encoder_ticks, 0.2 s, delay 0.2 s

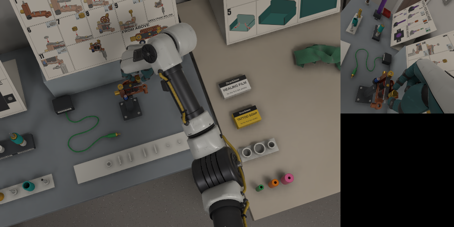R joints 46 39 59 59 -90 -53, 554 -478 241, 0 2 -100, 78 63 1, 8, tips 15 30 124, 16 61 125, 7 44 69, -10 41 62, -22 41 56. Torso joints 451. Base. Camera 200 -209 1327, 19 -22 -96, -75 -66 0
2575,2489,2724,2721,1029,1445,8,15,30,124,16,61,125,7,44,69,-10,41,62,-22,41,56,451,0,0,2048

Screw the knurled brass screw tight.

2577,2489,2722,2720,1030,1444,0,4,38,123,26,54,124,7,44,68,-10,41,62,-22,41,56,451,0,0,2048
